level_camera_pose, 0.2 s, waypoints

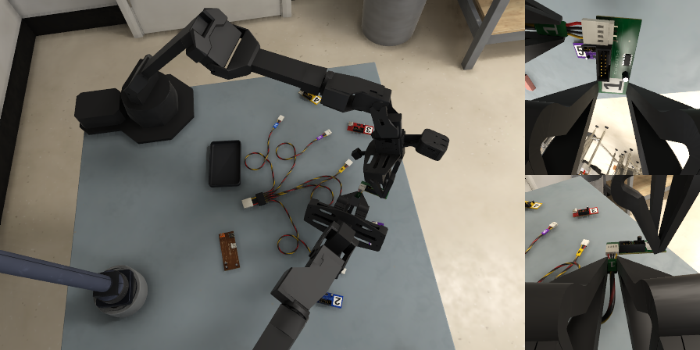R 125 797 328, 38 53 76, 90 -2 -44, 7. L 185 802 346, 15 88 -46, 42 36 83, 24. Camera 1740, -8 90 44, 100 8 0
R531699332538553576590498456007 L546701337515588454542536583024

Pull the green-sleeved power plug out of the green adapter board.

R531699331538553576590498456000 L546701335514588455542536583014
